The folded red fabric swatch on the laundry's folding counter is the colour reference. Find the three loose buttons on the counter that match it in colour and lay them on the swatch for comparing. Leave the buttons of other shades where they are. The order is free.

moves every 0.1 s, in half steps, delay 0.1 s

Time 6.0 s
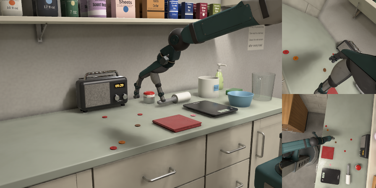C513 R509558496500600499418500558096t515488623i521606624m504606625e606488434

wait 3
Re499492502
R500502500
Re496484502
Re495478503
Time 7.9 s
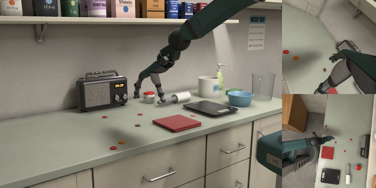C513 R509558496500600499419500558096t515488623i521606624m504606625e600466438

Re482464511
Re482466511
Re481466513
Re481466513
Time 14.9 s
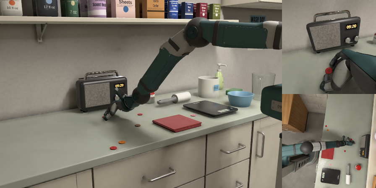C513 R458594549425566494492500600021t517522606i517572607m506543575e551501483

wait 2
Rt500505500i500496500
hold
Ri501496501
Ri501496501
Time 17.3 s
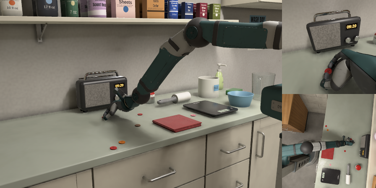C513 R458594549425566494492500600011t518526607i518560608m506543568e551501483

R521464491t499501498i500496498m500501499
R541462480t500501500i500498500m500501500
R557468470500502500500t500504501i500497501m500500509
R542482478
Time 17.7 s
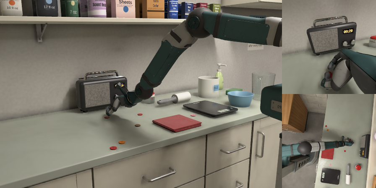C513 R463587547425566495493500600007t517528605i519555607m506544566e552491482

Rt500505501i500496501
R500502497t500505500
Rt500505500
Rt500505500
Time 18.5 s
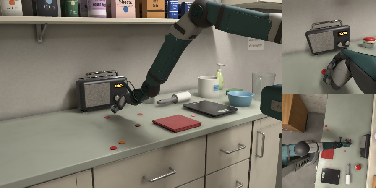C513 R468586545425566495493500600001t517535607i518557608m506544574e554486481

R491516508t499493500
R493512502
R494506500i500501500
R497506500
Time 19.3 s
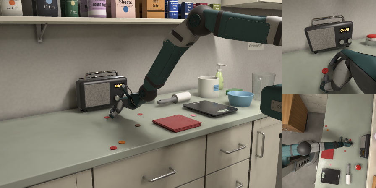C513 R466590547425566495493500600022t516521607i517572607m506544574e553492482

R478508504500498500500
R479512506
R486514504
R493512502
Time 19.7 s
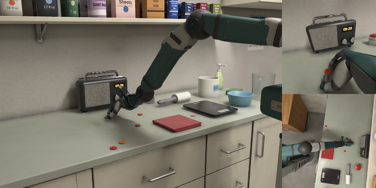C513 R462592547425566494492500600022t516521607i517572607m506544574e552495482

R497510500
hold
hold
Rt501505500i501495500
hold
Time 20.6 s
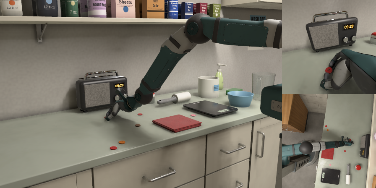C513 R461594548425566494492500600014t518526607i518566608m506544574e551498483

Rt500503500i501494500
Rt500504500
Rt500501500
Rt500501498i500498498m500500499
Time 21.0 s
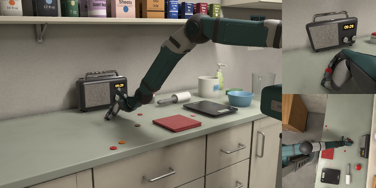C513 R461594548425566494492500600009t518528607i518561609m506544574e551498483

Rt500503498i500496497m500500497
hold
Rm500500497
Rm500500497
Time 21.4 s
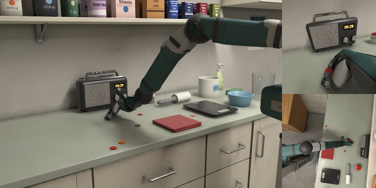C513 R461594548425566494492500600009t518529607i518562608m506544572e551498483

Rm500500497
R500500500m500500497
R500492500
R504484498t499502498
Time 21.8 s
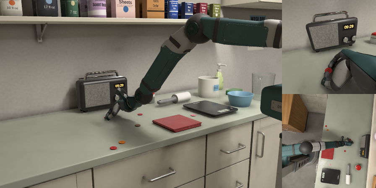C513 R461594548425566494492500600009t518529607i518562608m506544568e551498483

R514470493i501496498
R527462487
R547462477498502499500
R566470467498502499500
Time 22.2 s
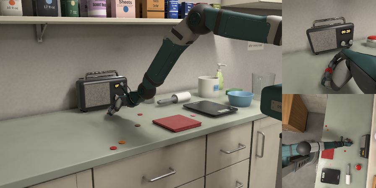C513 R466587546425566495493500600009t518529607i518562608m506544567e553490482

R576480460501502498500
R581488459501504498500i501495498
R583492458498504499500t500502498
R583494458498504499500t500503498m500500499
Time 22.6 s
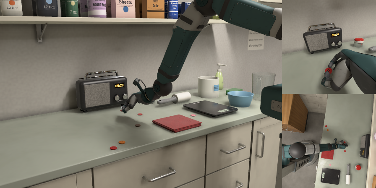C513 R483583538426567497495500600009t518529607i518562608m506544567e558476480

R585498457498504499500i501494498m500501498
R585500457498504499500
R582502457500504500500m500500498
R582506457500506500500i500494497m500500499
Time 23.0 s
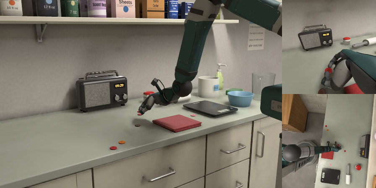C513 R501582529426567499499500600009t518530607i519562609m506545566e563467479

R585510457498506499500
R582510460500506497500
R574514463501506498500
R561518469500506500500
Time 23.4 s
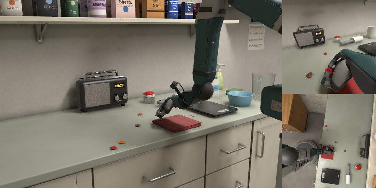C513 R520584520427568503504500600009t518530607i518562609m506545565e568464479

R544522477
R529522485498502499500t499502498
R514518493t499501499i501495498m500500501
R505514497m500500502
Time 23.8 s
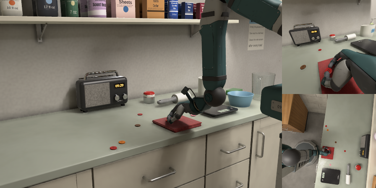C513 R528588515427568505506500600009t518530607i518562609m506545565e568466482

R503508500500500500500m500499502
Rm500499502
hold
hold
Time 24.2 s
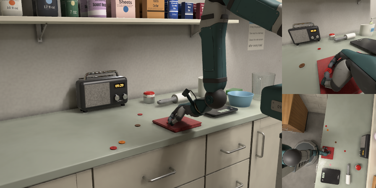C513 R529590515427568505507500600008t518529607i518562609m506544567e568468483

R500498500t499501499i500498499
Rt501500500i500499500m500500499
R500496500t500498500i500502500
R499494502t500495501i500505500
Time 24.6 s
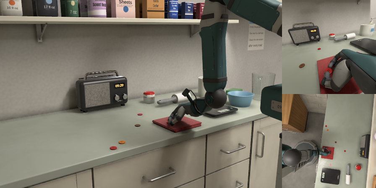C513 R529589515427568505507500600009t518529607i518562609m506544567e568468483

R499486502t499490501i499512499m500500502
R495476506t499494500i499509499m500500505
R485472524500502500500t499497498m500500506
R474472546
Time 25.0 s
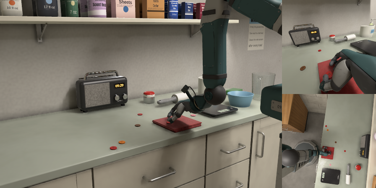C513 R528586517427568505507500600022t517521608i517572608m506543570e569465482

R462480565500504500500m500500503
R453488579t500501500
R451498584502504501500
R451502584
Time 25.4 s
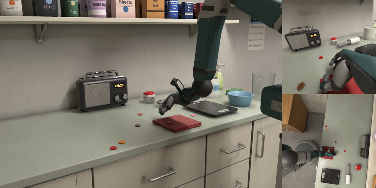C513 R519582531427568506509500600022t517521606i517572608m506543574e571463482

R452508583500504500500
R454514581
R458520570502502501500
R467522553
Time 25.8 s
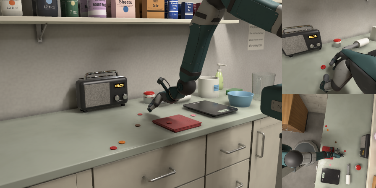C513 R507584549427567508511500599021t517522607i517572608m506543574e569470486

R478522534
R487520518
R493516508
R497510503
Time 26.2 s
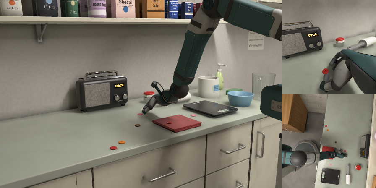C513 R503589555426567508511500599021t517522607i517572608m506543574e566478489

R499504502
hold
R500500500
hold
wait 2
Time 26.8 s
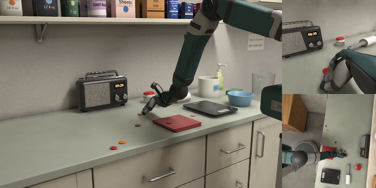C513 R502590555426567508511500599021t517522607i517572608m506543574e566480490

R490504505
R481510510499500502500
R481516510
R488516508
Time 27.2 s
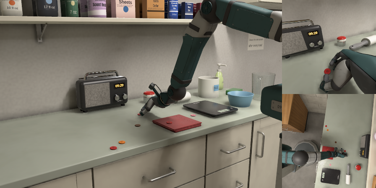C513 R500591557426567508511500599021t517522607i517572608m506543574e565481490

R495512503
R500508500
hold
R500502500
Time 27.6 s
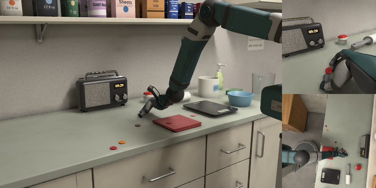C513 R499594558426566508510500599021t517522607i517572608m506543574e564485491

hold
R500502500
Rt500505500i500495500
R500502500500500500500
Ri500495500
Ri500495500
Rt500501500i501495500
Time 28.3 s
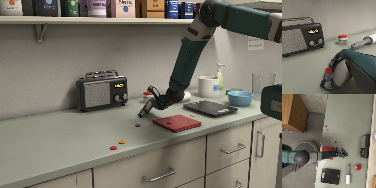C513 R499594558426566508510500599014t517526607i517568608m506543574e564485491

Rt500502500i500495500
Rt500503500i500495500
Rt500504500i500495500
Rt500500499i500499499
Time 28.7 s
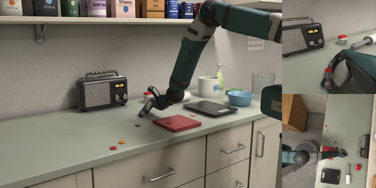C513 R499594558426567508510500599010t517528607i518563608m506543574e564485491

Rt500502498i501497498m500500499
Rt500503498m500500497
Rt500504499i501496499
Rm500500497
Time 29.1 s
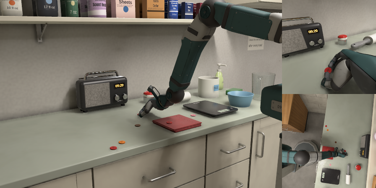C513 R499594558426567508510500599010t518529607i518563608m506543572e564485491

Rm500500497
Ri500495498m500500497
R498500499
R498494499m500500497
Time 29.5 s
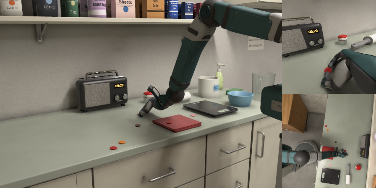C513 R499594558426567508510500599009t518529607i518563608m506544569e564485491

R501484498
R509468492t500501498i501496498m500501498
R520460480500500497500i501497498
R536460465m500500501
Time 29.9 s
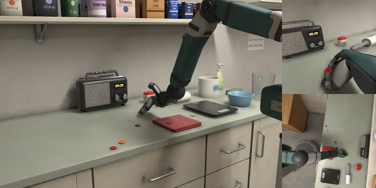C513 R500589556426567508511500599010t518529607i518563608m506544566e565481490

R550468448t500501499
R558478439
R563488433500502500500i500496498
R566496433t500502499
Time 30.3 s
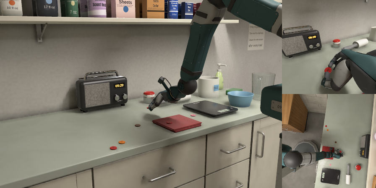C513 R512583545427567508511500599010t518529606i518563608m506544567e569470486

R566500433498502499500i501495498m500500499
R564504431t500503499
R562510434498502499500i500497500m500501498
R554514444t500504501i500497502m500500508
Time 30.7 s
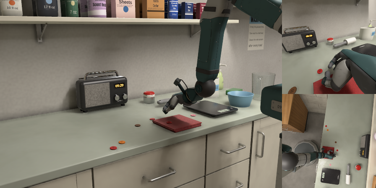C513 R526583531427568509513500599005t518531605i519558606m506544566e573463484

R532510466t500504501i500497502
R508504488500500500500t500504501i500496501
R498502499t500504500i501495500
hold
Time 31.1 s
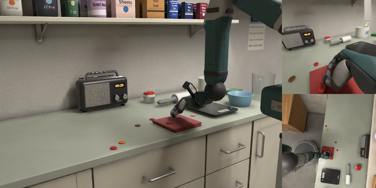C513 R532585525428568510514500599000t518535607i519554608m506544574e573463484

R500500500t500499500i500502500
R497498500504496495500t499486500i497519500
R493498502508490488500t499485501i497519500
R489498504513484482500t499488500i498515499
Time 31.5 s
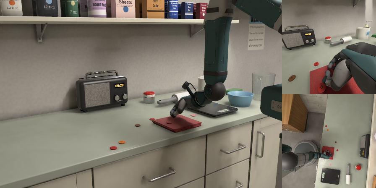C513 R532585525429570509511498599008t517530607i518563608m506544574e573463484

R489498504515480479500
R487498502515480476500
R486496504517478475500
R486496504517478475500
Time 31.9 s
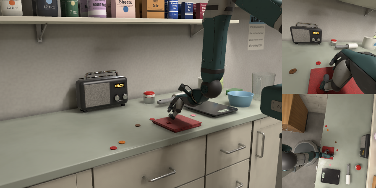C513 R529585526440580508495486599021t517522607i517572607m506544574e573462483

R486498504517478477500
R485498503517478477500
R485498503518478476500
R485496503517478477500
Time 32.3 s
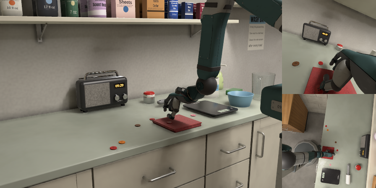C513 R527584527454588510475476594021t517522607i517573607m506544574e573460481

R485498503517478477500
R486498504517476477500
R486498504517476477500
R485498503517476477500
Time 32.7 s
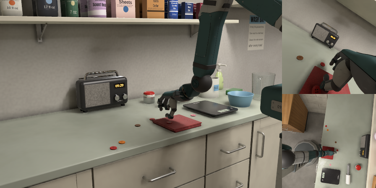C513 R524584528468594515455471584021t517522607i517573607m506544574e572459479

R485498503517476477500
R486498504517476477500
R486498504518476479500
R486500504518476479500
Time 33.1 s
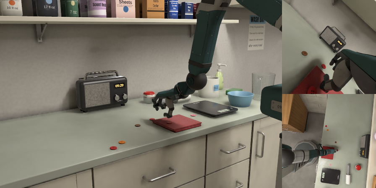C513 R522584529481595523436470571021t517522607i517573607m506544574e571459478

R485500503517476477500
R483500504518476479500
R486500504518476479500
R486502504518476479500
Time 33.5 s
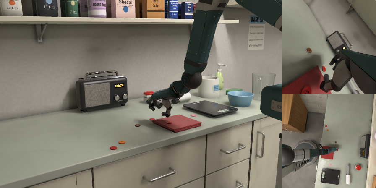C513 R519584530492594534420474553021t517522607i517573607m506544574e570459477

R485502505517478480500
R486504504517478480500
R488504505518476479500
R489506506518476479500
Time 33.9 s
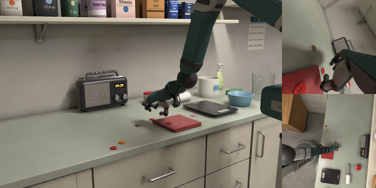C513 R516584532499589546408481535021t517522607i517573607m506544574e568460476

R490508505518476479500
R492508506518476479500
R495508506520478480500
R496510505516482485500
